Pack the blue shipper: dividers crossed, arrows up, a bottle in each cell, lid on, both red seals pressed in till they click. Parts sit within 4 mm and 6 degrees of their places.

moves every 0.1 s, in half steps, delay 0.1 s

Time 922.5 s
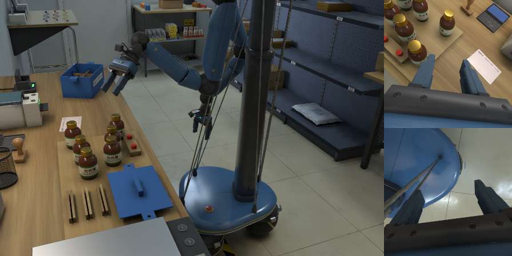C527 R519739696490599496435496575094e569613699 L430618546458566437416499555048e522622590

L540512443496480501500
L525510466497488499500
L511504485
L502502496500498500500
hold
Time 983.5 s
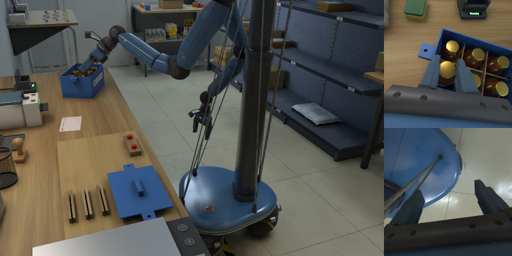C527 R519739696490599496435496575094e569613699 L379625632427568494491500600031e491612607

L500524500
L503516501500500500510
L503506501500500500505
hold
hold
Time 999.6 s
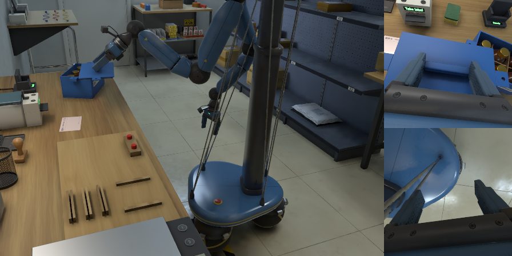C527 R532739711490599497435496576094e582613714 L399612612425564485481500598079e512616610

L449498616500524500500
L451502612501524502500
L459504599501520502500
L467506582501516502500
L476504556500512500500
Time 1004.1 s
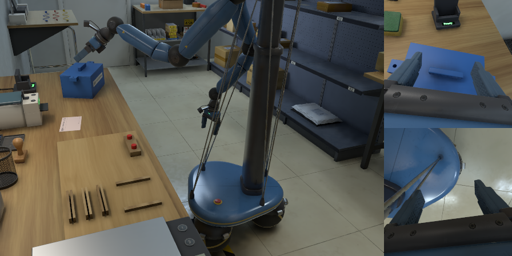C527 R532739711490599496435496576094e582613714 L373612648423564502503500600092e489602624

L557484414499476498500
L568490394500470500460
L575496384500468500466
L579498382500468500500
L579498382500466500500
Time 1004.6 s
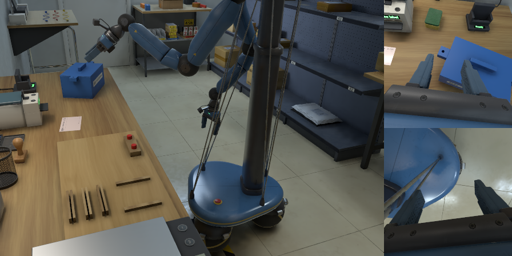C527 R532739711490599497435496576094e582613714 L391608622425564484479500598052e500610617

L579500382499466498500
L580504381499466498500
L580506381500466500500
L580508381500466500500
L581512382499466498500
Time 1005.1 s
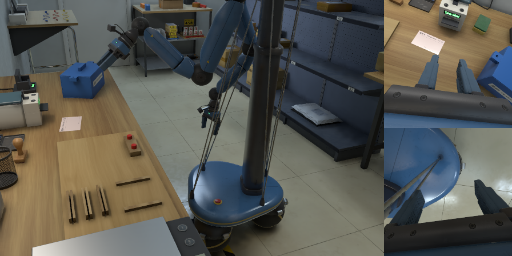C527 R532739711490599496435496576094e582613714 L413608590433564462450499587036e514618608

L581514382499466498500
L581518382501466497500
L581520382501466497500
L581522385500466500500
L581524385502466499500
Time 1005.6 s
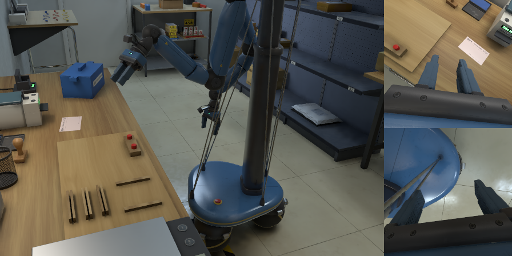C527 R532739711490599496435496576094e582613714 L435613559449565444426500567036e527621603

L581526385502466496500
L574538393502470496500
L561554402503474498500
L534570420502482499500
L513582442499488498500
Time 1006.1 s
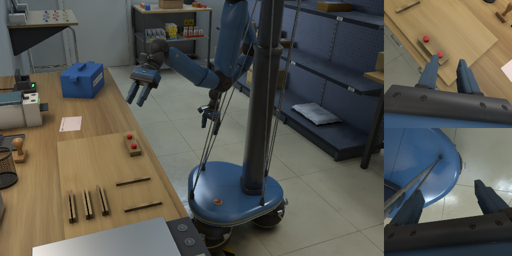C527 R532739711490599496435496576094e582613714 L454623530467568435411499545036e535622601

L502568464
L497544482500498500500
L497522492
hold
hold
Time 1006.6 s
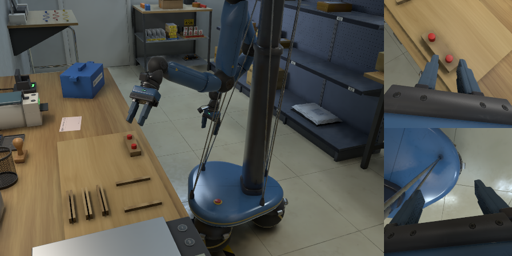C527 R532739711490599497435496576094e582613714 L454636523470568433409500542036e537622602

hold
L490512492
L483524483
L481532472
L481536469
L486528476
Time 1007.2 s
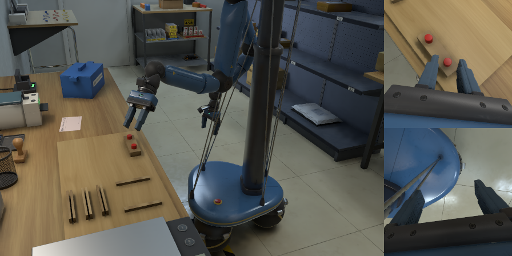C527 R532739711490599496435496576094e582613714 L451641520470568433409500541036e535622600

L493518486
L498508494
hold
hold
L500500500500500500464
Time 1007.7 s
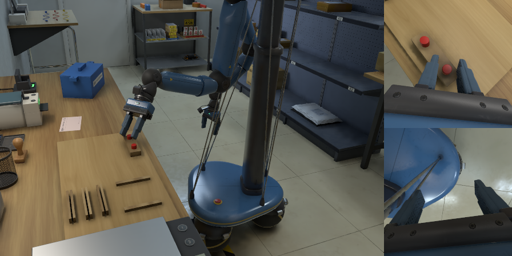C527 R532739711490599497435496576094e582613714 L449645516469568433409500541036e533621598

hold
hold
hold
hold
hold
hold
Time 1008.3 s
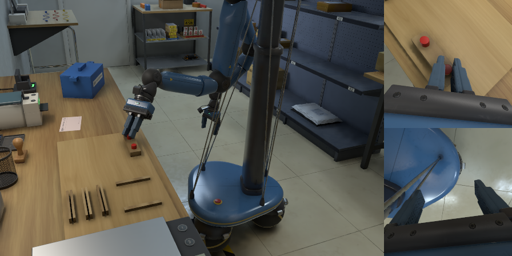C527 R532739711490599497435496576094e582613714 L449645516469568433409500541016e533621598

hold
L500486500
L500468500
L500440500
L498416504500502500500
L493396515500504500500
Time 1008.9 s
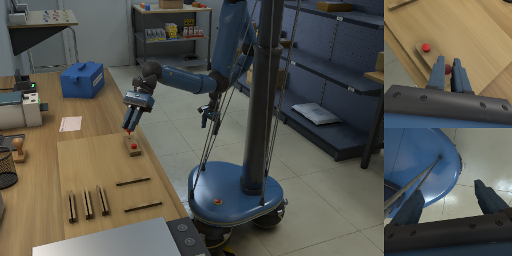C527 R532739711490599497435496576094e582613714 L449636516469568433409500542016e531621597

L485386527502508499500
L475404552502514499500
L464430574500518500500
L453456596500524500500
L445474614500530500500
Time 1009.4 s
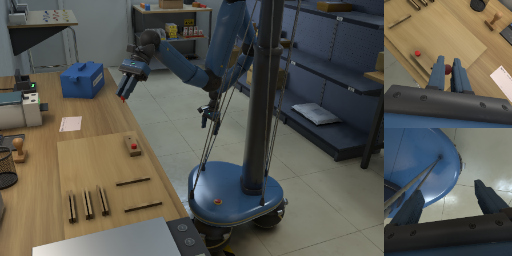C527 R532739711490599497435496576094e582613714 L442611530461568438415500553016e523619595

L442482620500532500500
L442484623500532500500
L442484623500532500500
L442486623500532500500
L442490623501532502500
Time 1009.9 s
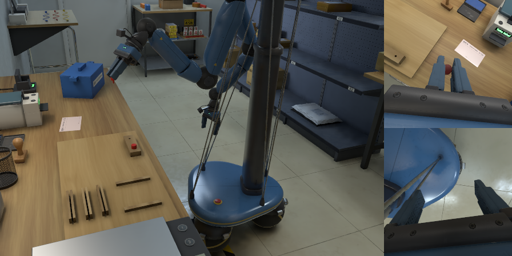C527 R532739711490599497435496576094e582613714 L427606563445568451434501575016e519619601

L441492626503532501500
L441492626502532499500
L443494625500534500500
L444498626501534502500
L446502625501532502500
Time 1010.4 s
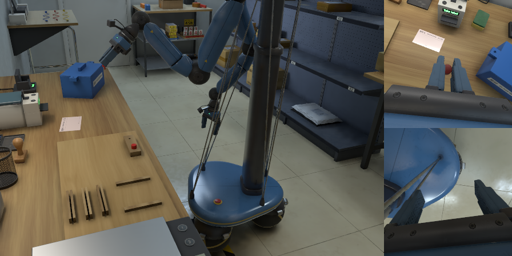C527 R532739711490599497435496576094e582613714 L411604597433568470459500591016e511616608

L443502625500532500500
L443504625500532500500
L444508626501532502500
L446510625501532502500
L448512624502534499500
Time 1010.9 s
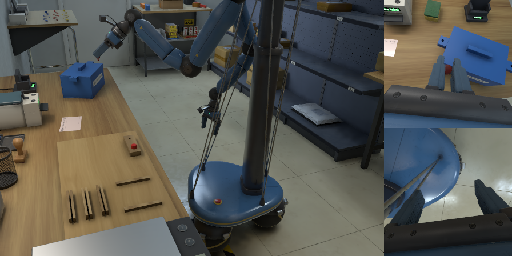C527 R532739711490599497435496576094e582613714 L396606632427568491488501599016e502612617

L450514620502532499500
L455514607501528502500
L463514587501522502500
L472510561501516502500
L481506540500512500500
